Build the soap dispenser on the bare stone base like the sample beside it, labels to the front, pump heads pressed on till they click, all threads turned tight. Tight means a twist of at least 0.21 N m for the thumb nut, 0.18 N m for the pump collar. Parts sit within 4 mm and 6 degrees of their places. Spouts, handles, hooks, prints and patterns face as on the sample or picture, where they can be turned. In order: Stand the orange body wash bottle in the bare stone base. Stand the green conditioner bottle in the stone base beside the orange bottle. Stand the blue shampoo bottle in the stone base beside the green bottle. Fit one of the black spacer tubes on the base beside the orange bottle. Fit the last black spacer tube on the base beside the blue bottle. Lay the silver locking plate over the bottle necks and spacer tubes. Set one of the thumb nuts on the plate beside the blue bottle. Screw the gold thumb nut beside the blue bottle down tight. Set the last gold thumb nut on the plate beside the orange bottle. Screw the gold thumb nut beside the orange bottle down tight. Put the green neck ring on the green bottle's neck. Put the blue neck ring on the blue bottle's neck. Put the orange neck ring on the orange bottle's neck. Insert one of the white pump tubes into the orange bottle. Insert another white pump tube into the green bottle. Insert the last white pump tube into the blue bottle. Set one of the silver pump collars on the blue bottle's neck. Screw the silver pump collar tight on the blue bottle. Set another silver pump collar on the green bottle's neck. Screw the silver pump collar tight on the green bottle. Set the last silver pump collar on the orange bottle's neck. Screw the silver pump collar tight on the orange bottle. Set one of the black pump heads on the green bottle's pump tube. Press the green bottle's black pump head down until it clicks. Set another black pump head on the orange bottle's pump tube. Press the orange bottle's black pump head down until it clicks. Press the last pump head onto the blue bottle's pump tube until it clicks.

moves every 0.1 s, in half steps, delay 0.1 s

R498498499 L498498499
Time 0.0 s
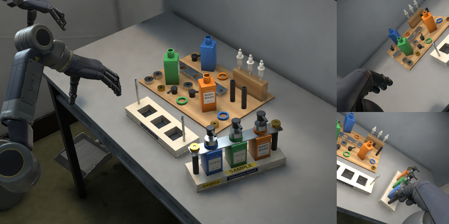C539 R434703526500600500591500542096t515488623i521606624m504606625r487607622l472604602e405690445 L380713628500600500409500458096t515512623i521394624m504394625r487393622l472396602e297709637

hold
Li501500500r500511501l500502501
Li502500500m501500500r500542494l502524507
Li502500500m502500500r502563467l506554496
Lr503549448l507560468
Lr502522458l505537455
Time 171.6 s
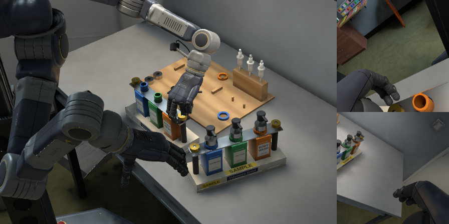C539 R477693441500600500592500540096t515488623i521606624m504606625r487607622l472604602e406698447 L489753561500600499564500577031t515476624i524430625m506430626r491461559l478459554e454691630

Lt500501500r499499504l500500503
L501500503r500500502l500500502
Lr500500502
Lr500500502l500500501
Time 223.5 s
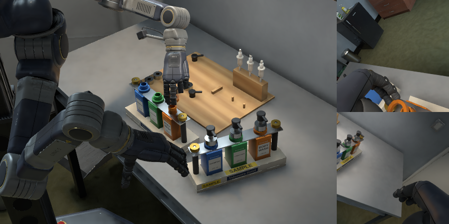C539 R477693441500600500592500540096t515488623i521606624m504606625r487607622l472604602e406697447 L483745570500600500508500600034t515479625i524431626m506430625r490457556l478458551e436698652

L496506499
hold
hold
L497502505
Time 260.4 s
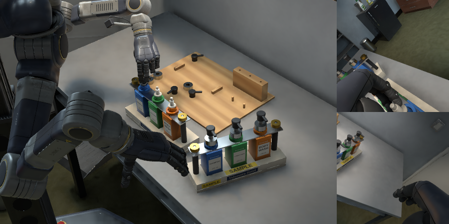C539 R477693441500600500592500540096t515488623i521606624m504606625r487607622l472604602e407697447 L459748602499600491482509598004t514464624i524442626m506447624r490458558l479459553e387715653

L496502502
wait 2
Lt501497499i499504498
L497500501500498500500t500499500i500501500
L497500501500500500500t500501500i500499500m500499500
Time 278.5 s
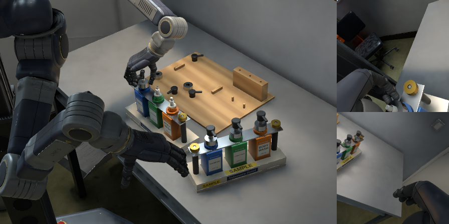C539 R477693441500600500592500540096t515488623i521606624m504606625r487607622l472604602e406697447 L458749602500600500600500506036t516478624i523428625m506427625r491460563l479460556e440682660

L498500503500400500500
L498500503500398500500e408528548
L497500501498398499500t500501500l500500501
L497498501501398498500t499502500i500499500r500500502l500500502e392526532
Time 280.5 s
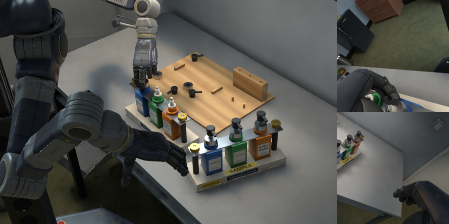C539 R478693441500600500592500540096t515488623i521606624m504606625r487607622l472604602e407697447 L458750602500600500531500595028t516474624i523431625m507430626r491460558l479460553e413690672

L497498501500602500500t500488497i500506498m499507497e610470467
L497500501500602500500l500499499
L497500501500602500500t500491498i499504499m500505498r500499499e594468453
L497498501498602499500t500497499i500501500m500501500r501500500
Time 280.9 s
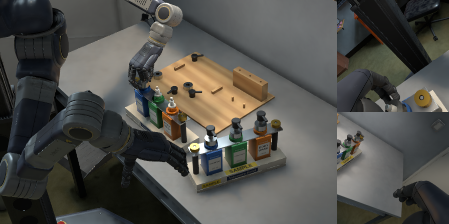C539 R477693441500600500592500540096t515488623i521606624m504606625r487607622l472604602e407697447 L458750602500600500589500546028t516474624i524432625m506431625r490459557l478459552e436684663

L497498501500594500500t500501500i500499500m500499500r500500501l500501501
L497498501500558500500t500502500i500498500m500498500e541482470
L496500502500512500500t499502500i500496500m500496500
L496500502500458500500t499503500i500495500m500495500
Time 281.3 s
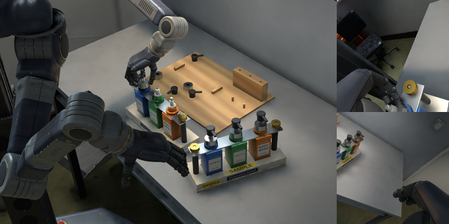C539 R477694441500600500592500540096t515488623i521606624m504606625r487607622l472604602e406698447 L458750602500600500600500493031t517477624i524431625m506430625r490459558l478460552e445680657

L496500502500418500500i500497500e444522542
L498500503501402498500t500502500
L499500502499398497500r500500502l501500502e413528549
L497500501498398499500t500501500m501500500r500501504l501501503
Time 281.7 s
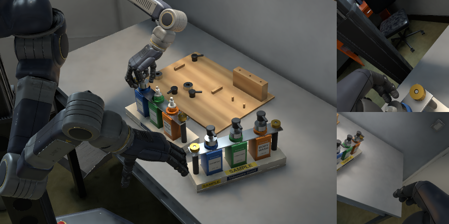C539 R477693442500600500592500540096t515488623i521606624m504606625r487607622l472604602e406697447 L458750602500600501586500551039t516480624i524426625m506425625r490459558l478460553e429686667

L497498501500398500500m501501500r500501504l501501505e396528537
L497498501500398500500t499501500r500500504
L497500501500398500500t499496500i500503501m500504500r500500505l500500504e387524519
L497500501500398500500t499495500i500504501m500505500
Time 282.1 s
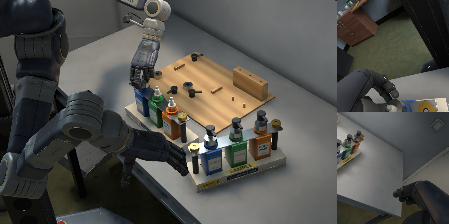C539 R477693441500600500592500540096t515488623i521606624m504606625r487607622l472604602e407698447 L458750602500600500534499594039t516480624i524426625m506426625r490460563l479461557e411691673

L497498501498406499500t500495500i500505500m500505500r500500502
L497498501498444499500t500495500i500507500m500505500
L499498502500490500500t500496500i500506500m500500499
L501500503502540501500t501497499i499502499m500503499
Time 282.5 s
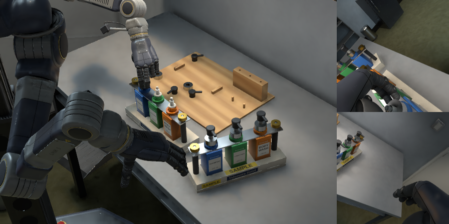C539 R477693441500600500592500540096t515488623i521606624m504606625r487607622l472604602e407697447 L458749602501600500472500596030t514476625i524432626m506430626r490460566l479461560e392695673

L501502503500580500500t501490497i499504498m500506498r500500498l500499498
L499502502500598500500t501487497i499506498m500508498r500500497l501500497
L497500501500602500500t500486497i499508498r500500497l501500497e617470489
L497500501500604500500t500485496m499508497r500500497l501499497
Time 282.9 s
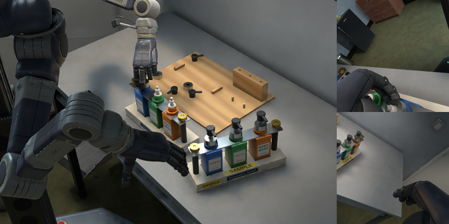C539 R478693442500600500592500540096t515488623i521606624m504606625r487607622l472604602e407697447 L458750602500600500531500595028t516474624i524432625m507431625r490460564l479461558e413690672

L497500501500602500500t500483495i499509498m499509497r500500497l501500497
L497500501500602500500r500500497l500500498e602470459
L497498501500602500500t500487497i499507498m500506498l500500499
L497498501500602500500t500496499i500502499m500502499r500500501l500499500e585470447
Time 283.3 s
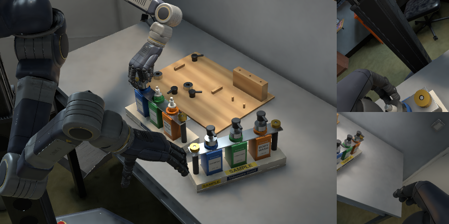C539 R477693441500600500592500540096t515488623i521606624m504606625r487607622l472604602e407698447 L458750602500600500589500545027t515474624i524432625m506431625r490460560l479461554e436684664

L497500501500594500500t500501500i500499500m500499500l500500501
L497500501500558500500t500502500i500497500m500497500
L497498501500510500500t500503500i500496500m500496500
L496500502500458500500t500503500i500496500m500496500e475506522
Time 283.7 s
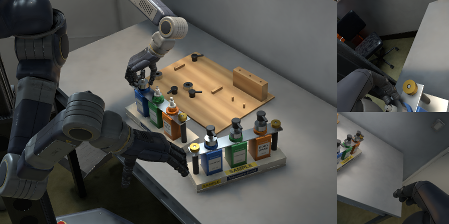C539 R478693441500600500592500540096t515488623i521606624m504606625r487607622l472604602e407698447 L458750602500600500600500493031t516477624i524431625m506430625r490460561l479460555e445681657

L496500502498418499500i500497500m500498500
L498500503498402499500e423526551
L498500503500398500500t500501500i500499500r500500501l501500501
L497498501500398500500r500500502l500500502e406528544
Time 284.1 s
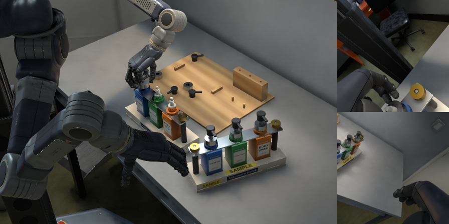C539 R477693442500600500592500540096t515488623i521606624m504606625r487607622l472604602e406697447 L458750602500600500586500551038t516479624i524426625m506426625r490460562l479460555e429686667

L497498501500398500500m501499500
L497500501500398500500r500500502l500500502e390526528
L497500501498398499500t499496500i500504500m500504500r500500503l500500503
L497500501500400500500t499495500m500505500
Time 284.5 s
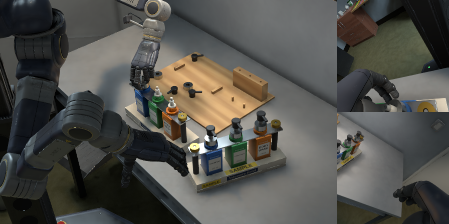C539 R477693441500600500592500540096t515488623i521606624m504606625r487607622l472604602e407697447 L458750602500600501534500594039t516480624i524426625m506426625r490460564l478461557e412690673

L497498501500406500500i500505500m500505500e402518500
L500498500498442499500t500496500i500504500m501500500
L500498500498480499500t500501500i499500500m500501500
Lt501494499i499502500m500504499r500500499l501500499
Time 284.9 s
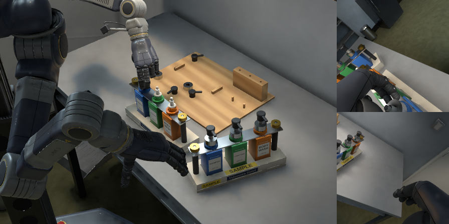C539 R477693441500600500592500540096t515488623i521606624m504606625r487607622l472604602e407697447 L458750602501600500471500596031t515476624i524431625m507429626r490460566l478461560e391695673

Lt502487497i499505499m499508498r500500497l501500497
L497500501500508500500m499507498
L496500502502544501500t501487497i500507498m499508498r500500497l501500497
L496500502502582501500r500500497
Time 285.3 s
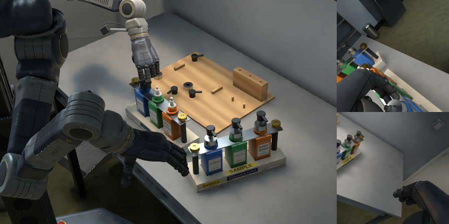C539 R478693441500600500592500540096t515488623i521606624m504606625r487607622l472604602e407697447 L458750602500600500473500596028t515474624i524431625m506430625r490460564l479460557e392694673

L499500502500600500500t500486496i499507498r500500497l500500498
L500500500500602500500r500500497l500500498
L500500500500602500500m501508497r500500497l500500498e614470477
L497500501500602500500t499485496l500499498
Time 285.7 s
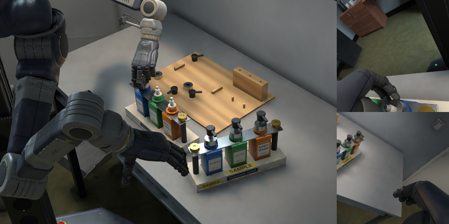C539 R478693441500600500592500540096t515488623i521606624m504606625r487607622l472604602e407698447 L458750602500600500540500592027t516474624i524432625m505431625r491460560l479460555e414690672

L497500501500602500500t499484496i499507498m500509497r499499498l500499498e600470458
L497498501500602500500t499488497i499506499m500507498r500499499l500500499
L497500501500602500500t500496499i500502499m500502499r500500501l500501500e583472448
L497500501500594500500t501501500i500499500m500499500l500501501
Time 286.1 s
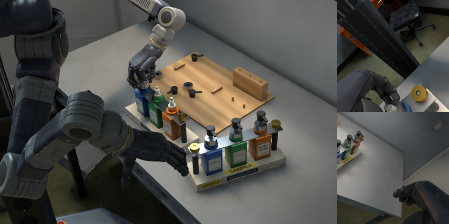C539 R477693441500600500592500540096t515488623i521606624m504606625r487607622l472604602e406697447 L458750602500600500593500536027t515474624i524432625m506431625r490460558l479460552e436684663

L497498501500556500500t500502500i500497500m500498500
L497498501500510500500t500502500i500496500m500496500
L498500503498460499500t499503500i500496500m500496500e475508522
L498500503498420499500
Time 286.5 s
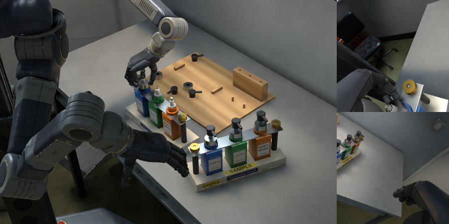C539 R477693441500600500592500540096t515488623i521606624m504606625r487607622l472604602e406698447 L458750601500600500600500499034t516478624i524429625m506428625r491460559l478461553e442681659

L498500503500402500500i500499500e426524551
L496500502500398500500i500499500r500500502l500500503
L497500501500398500500t499501500r500500504e405526546
L497500501500398500500l500500503
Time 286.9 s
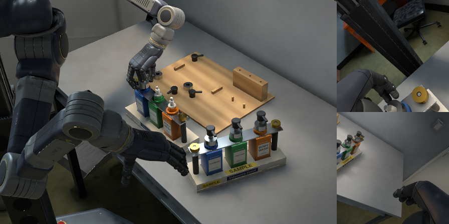C539 R477693442500600500592500540096t515488623i521606624m504606625r487607622l472604602e406697447 L458750602500600500575500566038t516479624i524427625m506426625r491460560l478461555e424687669

L497498501500398500500l500500503e389526530
L497498501500398500500t500496500i500503500m500504500r499500504l501500503
L497500501500398500500t500495500i500504500m500505500e388522510
L497500501500406500500m500505500
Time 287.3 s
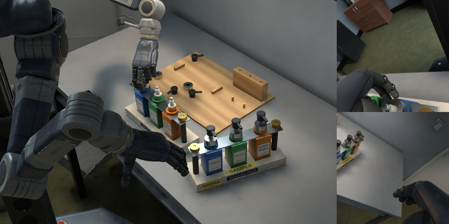C539 R477693441500600500592500540096t515488623i521606624m504606625r487607622l472604602e407697447 L458750602500600500516500599037t515479624i524427625m506427625r490460564l478461558e406691674

L498498499498442499500t500496500i500504500m500505500
L500498500498488499500t500499500m500500499
L499500502500542500500t500501500i500504500
L499500502502582501500t500496499i499500500m500503499
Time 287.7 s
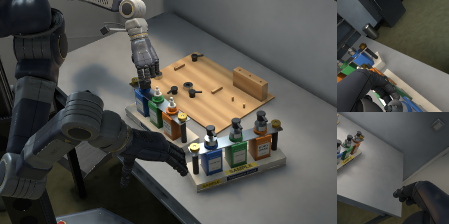C539 R477693441500600500592500540096t515488623i521606624m504606625r487607622l472604602e407697447 L458750602500600500473500596030t515476625i524431625m506430626r490460566l479461559e392694673

L499500502500598500500t500488497i499503499m500507498r500499498l500500498
L499500502500602500500t501482495i499507498m500510497r500500497e614474487
L497500501500602500500t501482496i499509498m500509498l501500497
L497498501500602500500r500500497e609470466
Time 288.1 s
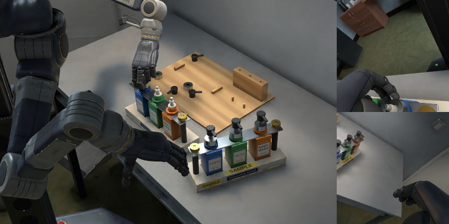C539 R478693442500600500592500540096t515488623i521606624m504606625r487607622l472604602e407698447 L458750602500600500540500592028t516474624i523431625m506431625r490460564l479461558e414689673

L497500501500602500500r500500497l501499498
L497500501500602500500t500487497i499506499m500507498r500500498l500500498e593470450
L496500502500602500500t500496499i500502499m500502499r500500501l500500501
L496500502500594500500t500501500i500499500m500499500r500500502e567476449
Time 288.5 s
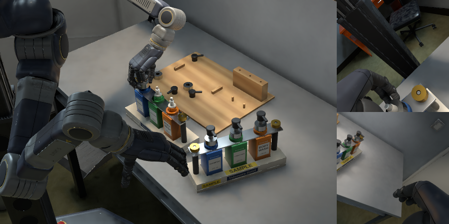C539 R477693441500600500592500540096t515488623i521606624m504606625r487607622l472604602e407697447 L458750602500600500593500537027t516474624i523432625m506432625r490460561l479460555e436683664

L496500502500558500500t500502500i500498500m500498500
L498500503500512500500t500502500i500496500m500496500
L496500502500458500500t500503500i500496500m500496500e475508522
L497500501498418499500i500498500
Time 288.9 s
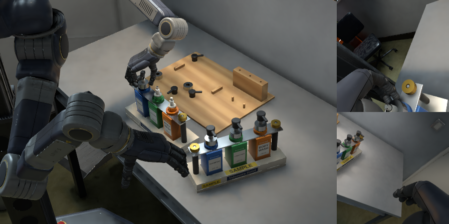C539 R477693441500600500592500540096t515488623i521606624m504606625r487607622l472604602e406698447 L458750602500600500600500494033t516477625i523429625m506429625r490460563l479460557e445680657

L499500502498402499500e425526552
L498498503500398500500t500501500m500499500r500500501
L497498501500398500500i500499500r500500502l500500501e405528546
L498500499500398500500t499501500l500500502
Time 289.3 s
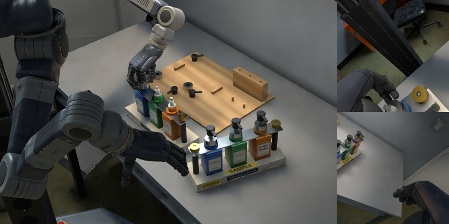C539 R477693442500600500592500540096t515488623i521606624m504606625r487607622l472604602e407698447 L458750602500600500575500567038t516480625i524427625m506426625r490460564l479460557e424687670

L497500501500398500500e391524531
L496498502500398500500t499495500i500504500m500505500r500499501l500501502
L497498501500398500500
L498498499498406499500t500495500i500504500m500505500
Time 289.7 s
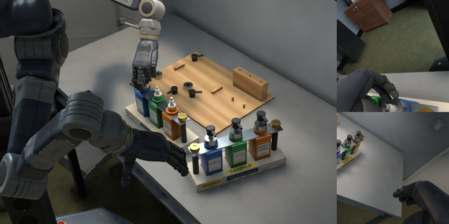C539 R477693441500600500592500540096t515488623i521606624m504606625r487607622l472604602e407697447 L458750602500600501515499599037t515479625i524427625m506427625r490460565l478461559e406691674

L500498500498442499500t500495500i500504500m501500500e441508498
L499498502500480500500t501497499i500501500m500502499
Lt501490497i499503499m500505498r500500498l501499498
Lt502484496i499507498m500509497r500500497
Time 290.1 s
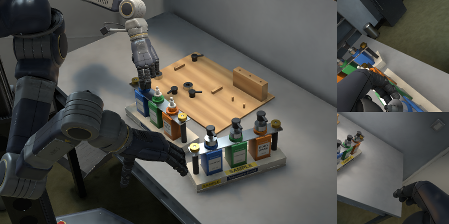C539 R477693441500600500592500540096t515488623i521606624m504606625r487607622l472604602e407697447 L458750602500600500470500595031t514476625i524430626m506429626r490459566l478461560e392693674

Lt502482495i499508498m500510497r500500497l501499497
L497500501500520500500i499509498r500500497
L496500502500560500500r500500497l500500498
L499500502500592500500r500500497l500500498
